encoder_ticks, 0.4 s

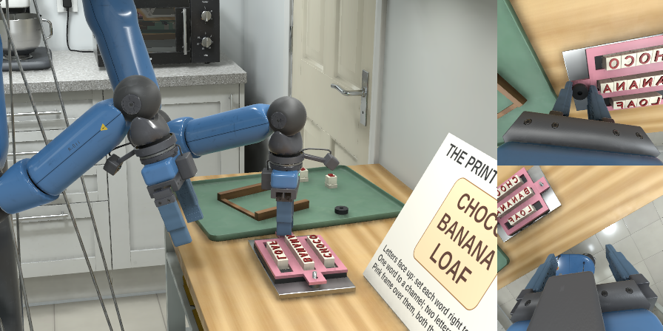R joints -10 -8 138 0 -110 0, 404 -158 149, 34 6 -94, 17 -99 0, 94. L joints -11 12 98 0 -109 -160, 494 139 44, 0 0 -100, 16 -99 0, 31. Torso joints 742. Base. Camera 866 -1338 661, -28 91 -31, 96 29 0
1932,1958,3619,2045,794,2050,94,1928,2180,3157,2047,807,226,31,742,0,0,2048

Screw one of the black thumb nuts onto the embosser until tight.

1931,1958,3619,2044,794,2050,94,1927,2181,3157,2048,807,150,43,742,0,0,2048
